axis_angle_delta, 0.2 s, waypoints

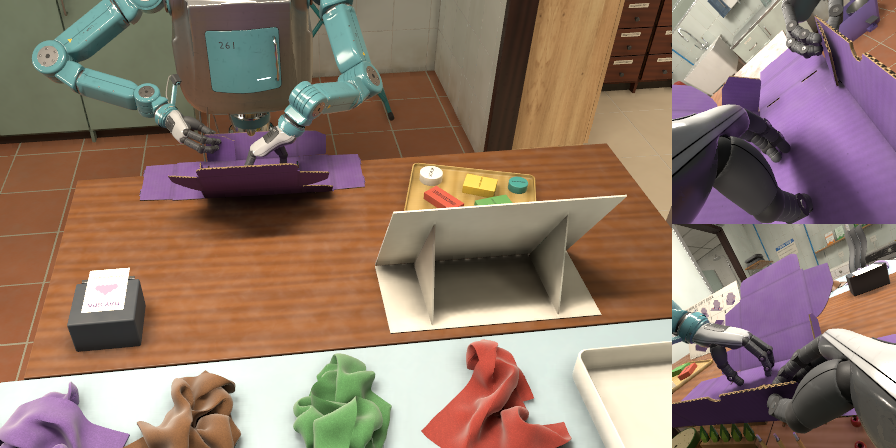R 432 -84 895, 15 92 -37, 99 -14 6, 6, tips 16 40 121, 21 59 123, 4 64 123. L 548 37 857, 1 0 -100, -23 97 0, 52, tips 15 -15 124, 21 -82 125, 4 -81 125. Base. Camera 1976 26 1866, -77 10 -63, 13 99 0

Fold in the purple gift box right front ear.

right position: 0.1 0.5 -0.2; rotation: -0.69 0.69 -0.22 0.1; gripper: 0.4; thumb: 0.0 0.0 0.1; index: 0.0 -0.3 0.0; middle: 0.0 0.0 0.0
left position: -0.1 0.3 -1.4; rotation: 0.66 0.74 -0.13 0.3; gripper: 5.2; thumb: 0.0 0.1 0.0; index: 0.0 0.2 0.0; middle: 0.0 0.0 0.0
